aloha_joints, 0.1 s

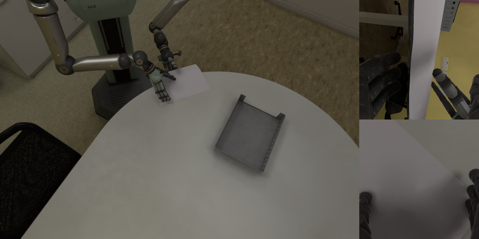R joints 23 7 -78 102 1 -61 116, 386 230 772, 45 54 -71, 82 -56 10, 126, tips 0 -76 145, 23 74 147, 0 74 147, -23 74 146. L joints -33 45 -61 105 78 8 -146, 273 290 734, 97 9 -20, 20 2 98, 100, tips 0 84 141, 23 -33 147, 0 -33 147, -23 -33 147. Torso joints 713. Camera 1068 5 1934, -38 18 -91, 29 96 6
[-0.579, 0.780, -1.069, 1.841, 1.356, 0.145, -2.557, 0.79, 0.000, 0.084, 0.141, 0.023, -0.033, 0.147, 0.000, -0.033, 0.147, -0.023, -0.033, 0.147, 0.399, 0.127, -1.367, 1.780, 0.019, -1.063, 2.031, 1.00, 0.000, -0.076, 0.145, 0.023, 0.074, 0.147, 0.000, 0.074, 0.147, -0.023, 0.074, 0.146, 0.713]

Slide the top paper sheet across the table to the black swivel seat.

[-0.580, 0.780, -1.069, 1.841, 1.356, 0.145, -2.557, 0.79, 0.000, 0.084, 0.141, 0.023, -0.033, 0.147, 0.000, -0.033, 0.147, -0.023, -0.033, 0.147, 0.396, 0.126, -1.358, 1.787, 0.010, -1.072, 2.030, 1.00, 0.000, -0.075, 0.144, 0.023, 0.074, 0.147, 0.000, 0.074, 0.147, -0.023, 0.071, 0.147, 0.713]
